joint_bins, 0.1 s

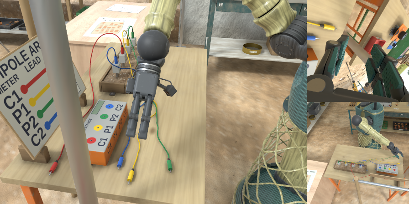R joints 152 41 13 115 -51 -12 72, 784 -280 160, 58 37 -72, 46 58 67, 45. Torso joints 519. Camera 1107 128 606, -56 -61 -56, -74 68 0

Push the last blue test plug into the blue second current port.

127 126 131 126 119 114 108 102 128
